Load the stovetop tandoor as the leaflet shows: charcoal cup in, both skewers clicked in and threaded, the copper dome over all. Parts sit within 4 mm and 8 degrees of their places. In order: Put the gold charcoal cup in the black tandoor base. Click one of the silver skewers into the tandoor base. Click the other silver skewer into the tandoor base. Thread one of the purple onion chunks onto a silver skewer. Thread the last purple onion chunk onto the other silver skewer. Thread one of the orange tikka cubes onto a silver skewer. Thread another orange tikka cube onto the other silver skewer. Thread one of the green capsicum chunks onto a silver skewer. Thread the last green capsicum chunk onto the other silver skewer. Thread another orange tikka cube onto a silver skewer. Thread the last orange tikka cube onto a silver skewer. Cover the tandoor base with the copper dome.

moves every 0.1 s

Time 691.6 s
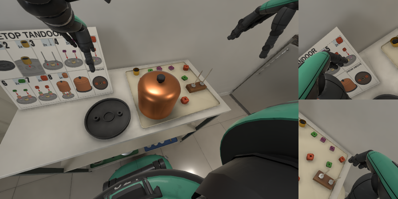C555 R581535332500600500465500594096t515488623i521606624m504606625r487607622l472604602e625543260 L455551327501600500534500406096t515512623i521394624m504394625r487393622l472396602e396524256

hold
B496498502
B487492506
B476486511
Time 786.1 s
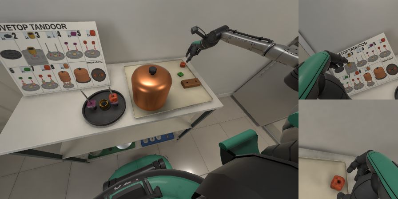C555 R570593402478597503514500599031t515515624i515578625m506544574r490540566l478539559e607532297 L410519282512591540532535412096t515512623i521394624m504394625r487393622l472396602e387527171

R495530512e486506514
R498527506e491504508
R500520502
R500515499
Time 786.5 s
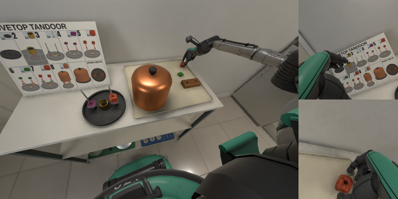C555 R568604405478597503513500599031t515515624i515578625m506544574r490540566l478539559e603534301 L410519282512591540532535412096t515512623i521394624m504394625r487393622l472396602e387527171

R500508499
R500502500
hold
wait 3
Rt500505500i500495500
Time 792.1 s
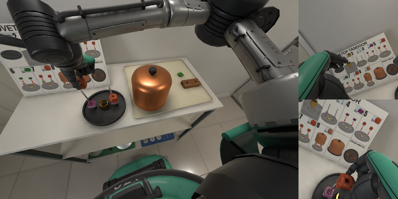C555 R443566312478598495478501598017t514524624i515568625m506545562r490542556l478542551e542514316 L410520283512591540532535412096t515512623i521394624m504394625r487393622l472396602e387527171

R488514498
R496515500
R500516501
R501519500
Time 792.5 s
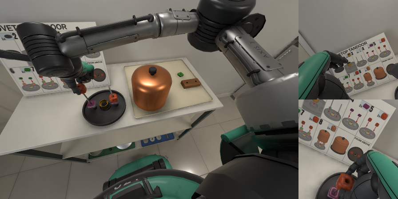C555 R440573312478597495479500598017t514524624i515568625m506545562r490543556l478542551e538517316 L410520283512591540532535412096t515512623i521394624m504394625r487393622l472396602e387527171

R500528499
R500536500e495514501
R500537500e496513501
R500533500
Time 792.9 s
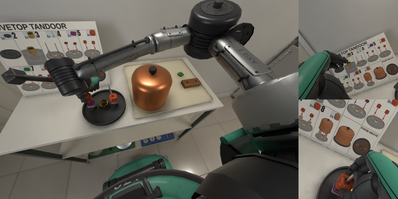C555 R441588312478597495478500598017t514524624i515567625m506545562r490543556l478542551e537522317 L410519282512591540532535412096t515512623i521394624m504394625r487393622l472396602e387527171

R500524500
R500515500
R501507500
hold
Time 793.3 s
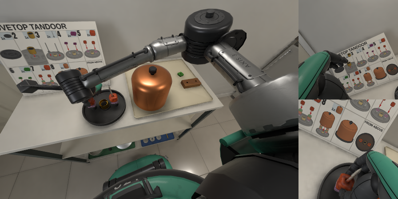C555 R440593312478597495479500598017t514524624i515567625m506545562r490543556l478542551e536526317 L410519282512591540532535412096t515512623i521394624m504394625r487393622l472396602e387527172

hold
Rt502511498
Rt502508498i501492498
R500501500t500503500i500497500
R500500500t499500500i500501500
Rt499499500i500501500
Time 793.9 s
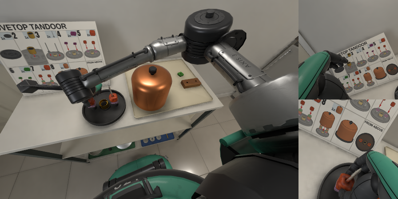C555 R440593312478597495479500598020t514523624i515569625m506545562r490543556l478542551e536526317 L410519282512591540532535412096t515512623i521394624m504394625r487393622l472396602e387527171

R500499500t500498500i500502500
R500494500t500498500i500502500
R500487500t500495500i500507500m500499502r500499501l500499501
R501474500t501495500m500499506r500498504l501497503e502485499
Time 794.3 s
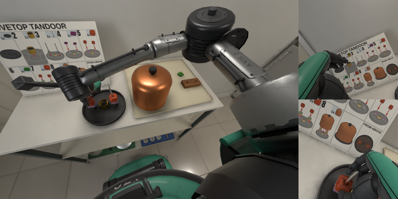C555 R441589312478597495479500598025t514519624i515574625m506544563r490542557l478541551e536525317 L410519282512591540532535412096t515512623i521394624m504394625r487393622l472396602e387527171

R501462500i500505500r500499503l500498505e502479498
R500451500m500500506r500499507e505477498
R502449501m500500506l500500502e507479498
R510458513500499499500l501500502e516483500
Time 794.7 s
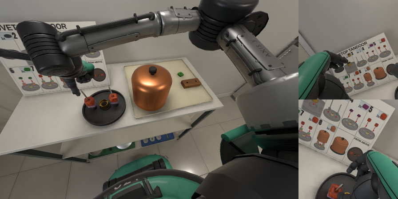C555 R441569313478597495478500598029t515516624i515577625m506544572r490541564l478539556e539516316 L410519282512591540532535412096t515512623i521394624m504394625r487393622l472396602e387527171

R519474528500498499500m500500504r500500502e529491503
R527490539500497500500r500500502l500500502e537499504
R531503544500497500500l500500502
R532509545500497499500
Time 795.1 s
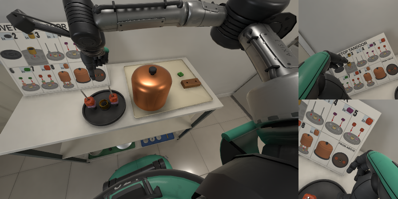C555 R453567330479598494475500597029t515516624i515577625m506544574r490541566l479539558e553515318 L410520282512591540532535412096t515512623i521394624m504394625r487393622l472396602e387527171

R531509546500497499500l500500502
R531508545501497500500e533508498
R532508545501497500500e532506496
R534508544500497499500
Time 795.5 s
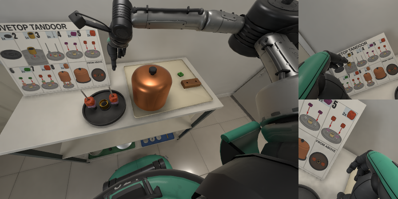C555 R467571350480598494470500595029t515516624i515577625m506544574r490541566l478539560e568520317 L410520283512591540532535412096t515512623i521394624m504394625r487393622l472396602e387527171

R536509542500497499500
R539510538500497500500
R542509535501496500500e530507491
R545509531501496499500e530505489
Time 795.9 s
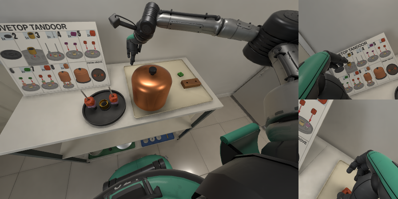C555 R484575366482598493465500594029t515516624i515577625m506544574r490541566l478539560e580523314 L410520282512591540532535412096t515512623i521394624m504394625r487393622l472396602e387527171

R547509528501497499500e529507488
R550509523500497499500e529507486
R551510519500496500500e531507483
R553508515501496500500e529505482
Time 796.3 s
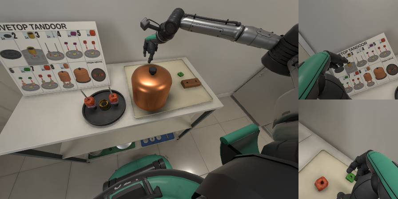C555 R506579375483598493460500592029t515516624i515577625m506544574r490541566l478539560e593526308 L410519282512591540532535412096t515512623i521394624m504394625r487393622l472396602e387527171

R554510510500497499500
R554508505500497499500
R555509502500497499500
R555508501500496500500
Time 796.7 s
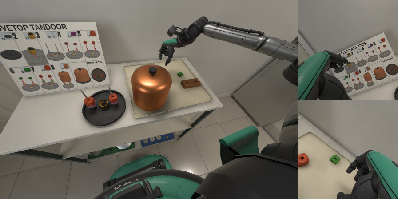C555 R529583378485599492456500590029t515516624i515577625m506544574r490541566l478539560e605529299 L410520283512591540532535412096t515512623i521394624m504394625r487393622l472396602e387527171

R555509500500496500500
R555509499501497499500
R554508499501497499500
R550508500500497499500
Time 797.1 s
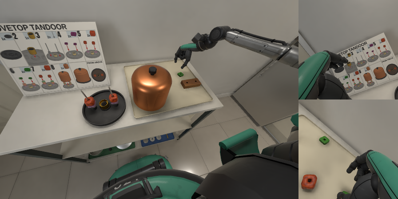C555 R553587378486599493451499587029t515516624i515577625m506544574r490541566l478539560e614531289 L410520283512591540532535412096t515512623i521394624m504394625r487393622l472396602e387527171

R545507500500497500500
R533505500500498500500
R520503500
R508501500
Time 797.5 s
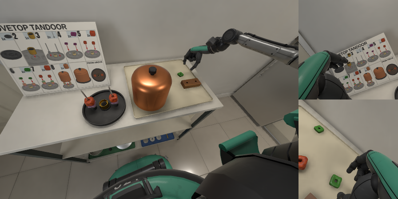C555 R566589377486599492449499586029t515516624i515577625m506544574r490541566l478539560e617531284 L410520283512591540532535412096t515512623i521394624m504394625r487393622l472396602e387527171

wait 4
R500500499
hold
hold
hold
R498504501
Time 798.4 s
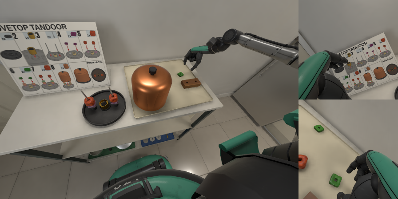C555 R566589377486599492449500586029t515516624i515577625m506544574r490541566l478539560e617531284 L410520283512591540532535412096t515512623i521394624m504394625r487393622l472396602e387527171

R495510503500499500500
R491521507
R488529509
R490531507
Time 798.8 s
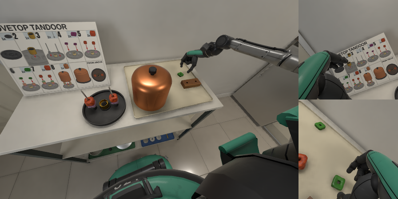C555 R562597380486599492448500586029t515516624i515577625m506544574r490541566l478539560e614533288 L410520283512591540532535412096t515512623i521394624m504394625r487393622l472396602e387527171

R494529504e493502510
R497522502500500500500
R499514501
hold
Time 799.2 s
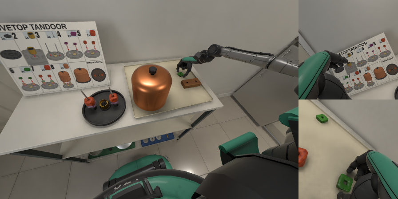C555 R560607381486599491448500586029t515516624i515577625m506544574r490541566l478539560e612534291 L410520282512591540532535412096t515512623i521394624m504394625r487393622l472396602e387527171

hold
R500500500
hold
Rt500503500i500497500
Rt500505500i500495500
hold
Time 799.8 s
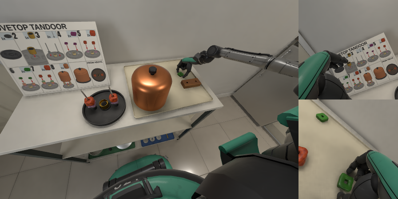C555 R560607381487599492448500586027t515517624i515575625m506544574r490541566l478539560e612534291 L410520282512591540532535412096t515512623i521394624m504394625r487393622l472396602e387527171

R500499500t500505500i500495500
Rt500504500i500495500
Rt500504500i500495500
Rt500504500i500495500
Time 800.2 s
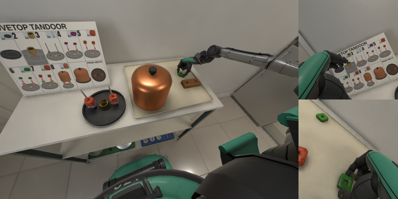C555 R560607381486599492448500586020t515522624i515569625m506544574r490541566l478539560e612534291 L410520282512591540532535412096t515512623i521394624m504394625r487393622l472396602e387527171

Rt500504500i500495500
Rt500502499i500497499
Rt500506499i500493498m500500498r500500498l501500498
R500499500t500511498i501489497m500500497r500500497
R500493500t501511498m500500497l501501497
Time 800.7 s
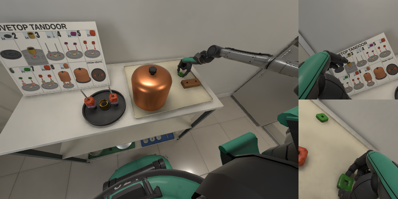C555 R560607381486599492448500586017t515523624i515567625m506544573r490541565l479539558e612534291 L410520282512591540532535412096t515512623i521394624m504394625r487393622l472396602e387527171

R500485500t501512497i502489497m500500497r500500497l501500497
R500472500m500500497r500500497
R498462499m500500497l500500498
R487457499t501512498m500500497r500500497l500500498
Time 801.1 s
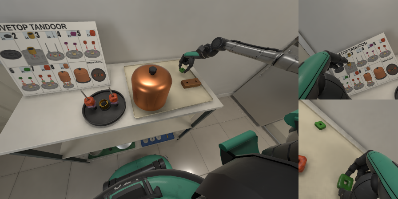C555 R560596381486599492448500586016t515524624i516566625m506544569r490540561l479539555e613532289 L410520282512591540532535412096t515512623i521394624m504394625r487393622l472396602e387527171

R474459499500501499500
R459469500500503499500m500500497r500500497l500501498
R449481500500504500500
R444487500500504500500m500500497r499501498l500501498e481493522
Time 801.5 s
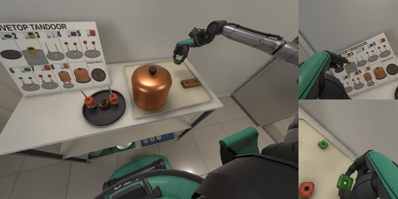C555 R544583381486599493452500588016t515524624i516566625m506544566r491540558l479540553e610530294 L410520282512591540532535412096t515512623i521394624m504394625r487393622l472396602e387527171

R444487500500504500500e479491522
R445486498500504500500e476491523
R445487495500504500500m500501498r500501499l500501499e474491522
R446486491500504500500
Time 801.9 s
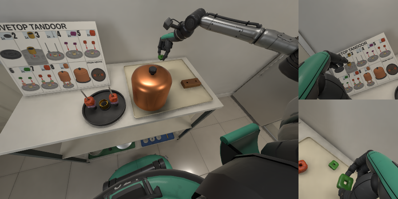C555 R520577380486599493457500590016t515524624i516566625m506544564r490541557l478541552e600526303 L410520283512591540532535412096t515512623i521394624m504394625r487393622l472396602e387527171

R447485485500504500500
R451485477500504500500r500501499
R454484471501505500500
R459485464500505500500e484488508
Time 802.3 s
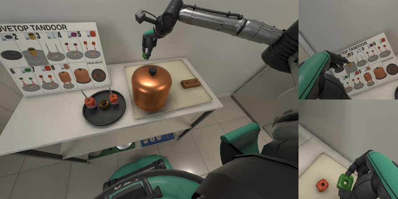C555 R498571371486599494463500593017t515524624i516566625m506545562r490542556l478542551e590523310 L410520283512591540532535412096t515512623i521394624m504394625r487393622l472396602e387527171

R464485459500504500500e486486506
R471486454500504500500e488487504
R475486451500504500500
R479487449500504500500
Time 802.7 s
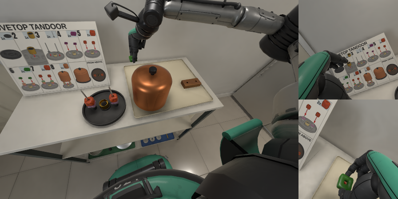C555 R485565352485599496469499595017t515524624i516566625m506545562r490542556l478542551e584517312 L410520282512591540532535412096t515512623i521394624m504394625r487393622l472396602e387527171

R480488447499504500500
R481488448499504500500
R482489449499503499500e477485505
R484499455499503499500e476487504
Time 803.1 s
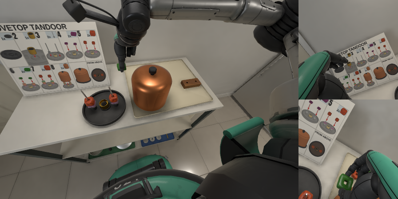C555 R476560329485599496474500597017t515524624i516566625m506545562r490542556l478542551e577513314 L410520283512591540532535412096t515512623i521394624m504394625r487393622l472396602e387527171

R487510464500502500500e477493504
R492516479
R497515493499500500500
R500509500
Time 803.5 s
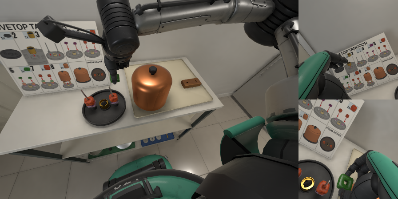C555 R473564319485599497476500597017t515524624i516566625m506545562r490542556l478542551e570511315 L410519282512591540532535412096t515512623i521394624m504394625r487393622l472396602e387527171

R501503500
hold
hold
R495501499
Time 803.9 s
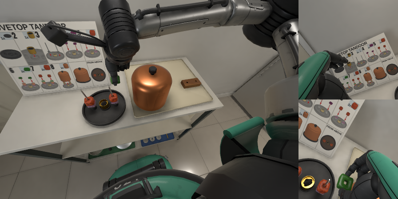C555 R473565319485599496476500597017t515524624i516566625m506545562r490542556l478542551e570512315 L410519282512591540532535412096t515512623i521394624m504394625r487393622l472396602e387527171

R489504499500501500500
R484507498
R482510497
R487512498
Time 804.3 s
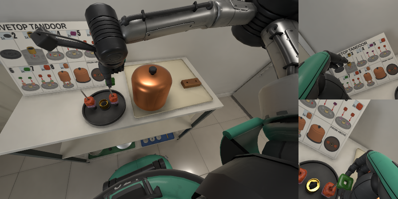C555 R467568318485599496477500597017t515524624i516566625m506545562r490542556l478542551e563513317 L410519282512591540532535412096t515512623i521394624m504394625r487393622l472396602e387527171

R494513499
R499513500
R501514500
R500519500e497505501
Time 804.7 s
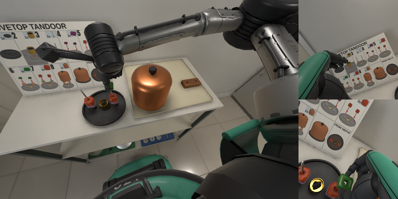C555 R465574318485599496477500597017t515524624i516566625m506545562r490542556l478542551e561516317 L410519282512591540532535412096t515512623i521394624m504394625r487393622l472396602e387527171

R500525500
R500527500
R500526500t502512497i501490498
R500519500
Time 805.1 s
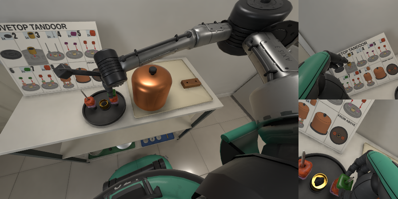C555 R465586318485599496477500597017t515524624i516566625m506545562r490542556l478542551e560520318 L410520282512591540532535412096t515512623i521394624m504394625r487393622l472396602e387527171

R500512500
R501506500
hold
hold
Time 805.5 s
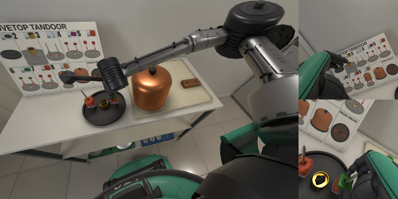C555 R465588318484599497477500597017t516524624i515567625m506545562r490542556l478542551e559522319 L410520282512591540532535412096t515512623i521394624m504394625r487393622l472396602e387527171

R500502500
Rt500509498i501492498
R500501500t500503500i500497500
Rt500499500i500501500
Rt500499500i500501500
R501500500t500498500i500502500
R501494500t500498500i500502500
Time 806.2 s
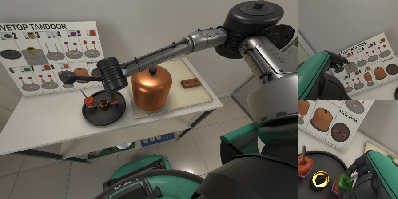C555 R465589318485599496477500597020t516522624i515569626m506545562r490542556l478542551e559522319 L410520282512591540532535412096t515512623i521394624m504394625r487393622l472396602e387527171

R500487500t500495500i500507500m500499502r500499501l500499501e501491499
R500475500t500493500i500508500m500499506r500497503l501498503e503486498
R500463500t499496500r500498506l501498505e503482496
R500453501500501500500m500500506e505478495
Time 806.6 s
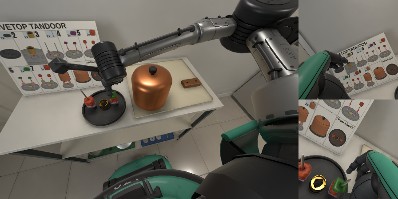C555 R465578318485599496477500597029t516516624i515576626m506544567r490540559l479540554e561517318 L410519282512591540532535412096t515512623i521394624m504394625r487393622l472396602e387527171

R501452505500503500500m500500506r500500503e503480495
R501470517500509501500m500500505r500500502l500500502e499489497
R501492530500516502500r500500502e496498500
R501505536500519502500m500500502r500500502l500500502
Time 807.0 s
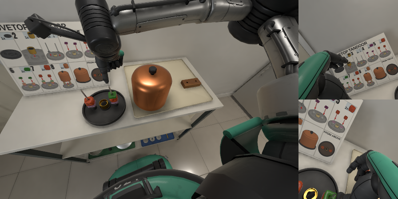C555 R465565326483598499491500600030t515516624i515577626m506544573r490540563l479539557e561511317 L410519282512591541532535412096t515512623i521394624m504394625r487393622l472396602e387527171

R502510536500519502500r500500502l500500502
R502510536501519502500r500500502
R502510535501518503500r500500502l500500502
R503510534501518503500e490504501
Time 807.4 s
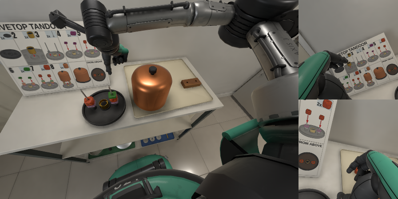C555 R466570341480598504518500598029t515516624i515577626m506544574r490540565l478539559e557515318 L410519282512591540532535412096t515512623i521394624m504394625r487393622l472396602e387527171

R505510534501519502500
R507510533502519502500
R509511532502519502500
R511510531502519502500
